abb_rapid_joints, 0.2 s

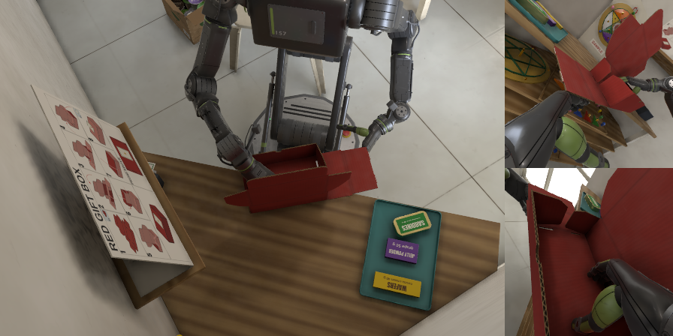R joints 38 15 -40 89 53 -75 -29, 488 -7 857, 2 1 -100, 34 94 1, 80, tips 15 -1 124, 21 94 126, 4 94 125, -13 94 122, -27 95 107. L joints -39 15 13 104 119 -49 -22, 266 185 817, 21 -97 -12, -97 -22 8, 96, tips 15 12 123, 21 -106 124, 4 -107 125, -13 -107 121, -28 -103 103. Torso joints 450. Base. Camera 1025 225 2315, -37 -19 -91, -25 96 -9
T_ROB_R: MoveAbsJ [37.6,14.8,-40.2,88.8,52.8,-75.0,-29.0], vmax, fine, tool0;
T_ROB_R: g_MoveTo 80.0;
T_ROB_R: Set_thumb [14.8,-1.2,124.0];
T_ROB_R: Set_index [21.0,93.8,125.6];
T_ROB_R: Set_middle [4.1,93.8,125.0];
T_ROB_R: Set_ring [-12.8,94.5,121.6];
T_ROB_R: Set_little [-26.9,95.1,106.8];
T_ROB_L: MoveAbsJ [-39.2,14.9,12.7,104.4,119.0,-49.5,-22.1], vmax, fine, tool0;
T_ROB_L: g_MoveTo 96.0;
T_ROB_L: Set_thumb [15.3,12.0,122.8];
T_ROB_L: Set_index [21.1,-105.7,124.2];
T_ROB_L: Set_middle [4.2,-106.8,125.3];
T_ROB_L: Set_ring [-12.7,-107.4,121.3];
T_ROB_L: Set_little [-27.8,-103.3,102.8];
Set_torso [450.0];
Set_base [0.0,0.0,0.0];

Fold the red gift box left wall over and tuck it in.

T_ROB_R: MoveAbsJ [37.1,14.8,-40.3,88.0,52.8,-74.5,-29.7], vmax, fine, tool0;
T_ROB_R: g_MoveTo 77.6;
T_ROB_R: Set_thumb [14.9,1.0,124.3];
T_ROB_R: Set_index [21.0,93.2,125.6];
T_ROB_R: Set_middle [4.1,93.8,125.7];
T_ROB_R: Set_ring [-12.7,94.7,121.6];
T_ROB_R: Set_little [-27.4,96.0,107.1];
T_ROB_L: MoveAbsJ [-40.6,16.5,12.7,109.5,117.3,-46.5,-17.6], vmax, fine, tool0;
T_ROB_L: g_MoveTo 95.0;
T_ROB_L: Set_thumb [15.3,8.0,123.8];
T_ROB_L: Set_index [21.1,-101.7,125.2];
T_ROB_L: Set_middle [4.1,-101.8,125.2];
T_ROB_L: Set_ring [-12.7,-102.4,121.3];
T_ROB_L: Set_little [-27.8,-101.3,103.8];
